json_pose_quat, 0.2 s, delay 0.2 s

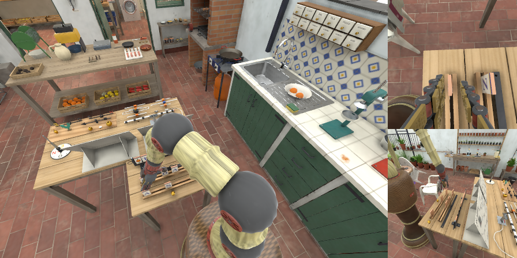R 492 259 158, 5 40 -91, 99 -11 0, 26. Base. Camera 45 159 1102, 57 -30 -76, -46 -89 0
{"arm": {"position": [0.492, 0.259, 0.158], "rotation": [0.138, -0.730, -0.651, -0.155], "gripper": 0.026}, "base": [0.000, 0.000, 0.000]}

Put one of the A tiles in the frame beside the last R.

{"arm": {"position": [0.487, 0.265, 0.138], "rotation": [0.141, -0.729, -0.651, -0.156]}}
